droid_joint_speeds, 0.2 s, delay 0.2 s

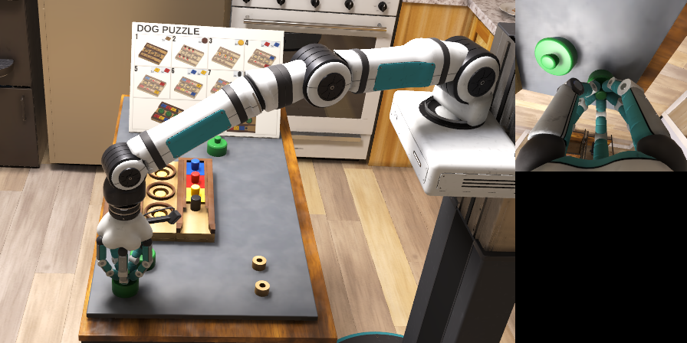R joints -19 80 36 0 64 -34, 756 247 63, 0 0 -100, 60 80 0, 16, tips 0 -16 147, 16 -5 148, 10 13 148, -10 13 148, -15 -5 148. Torso joints 839. Base. Camera 668 1356 1033, -12 -83 -54, -99 8 9

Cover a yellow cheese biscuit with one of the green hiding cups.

[0.05, -0.37, 0.47, 0.00, -0.10, -0.05, 1.00, 0.000, 0.057, -0.038, -0.083, 0.026, -0.058, -0.052, -0.069, -0.063, 0.047, -0.068, -0.058, 0.078, 0.026, -0.058, 0.000, 0.000, 0.000, 0.00]
